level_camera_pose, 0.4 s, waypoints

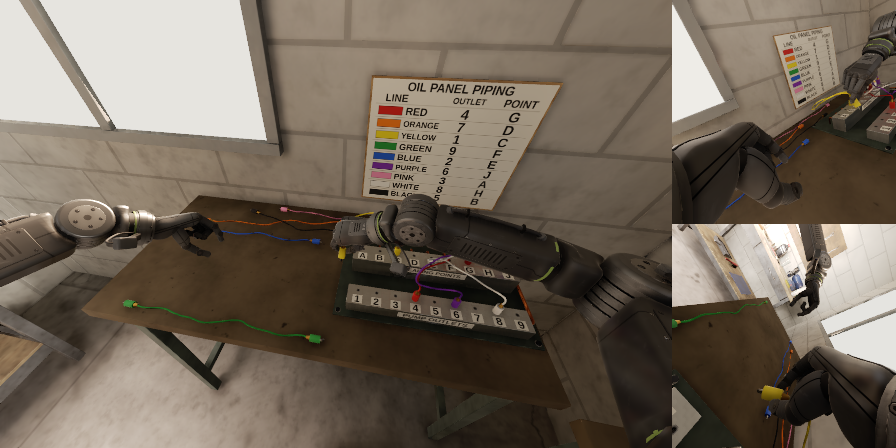R 17 420 377, -13 92 37, -97 -19 13, 5, tips 13 27 104, 13 52 105, 5 37 56, -9 35 50, -18 34 45. L -272 395 367, 47 88 -2, -46 23 -86, 17, tips 13 -19 105, 13 -60 105, 5 -36 62, -8 -34 55, -18 -33 50. Base. Head 0 42. Camera 571, 0 67 74, 100 0 0
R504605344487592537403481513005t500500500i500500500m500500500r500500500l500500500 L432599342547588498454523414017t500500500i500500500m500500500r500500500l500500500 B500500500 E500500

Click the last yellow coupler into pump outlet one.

R512613337509580559403493524000t501509498i501491498m500500498r500501498l500501499 Lt499500500m500499499r500500499
